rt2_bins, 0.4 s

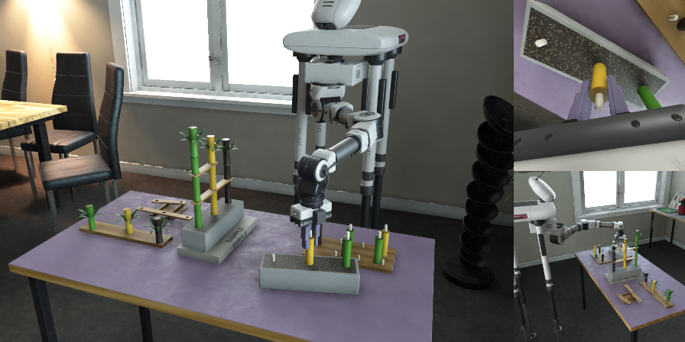R 873 173 132, 1 0 -100, -87 50 0, 22. Base. Camera 1925 545 761, -83 -43 -35, -45 89 -1

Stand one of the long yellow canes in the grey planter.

0 128 128 136 128 127 128 148 128 128 128
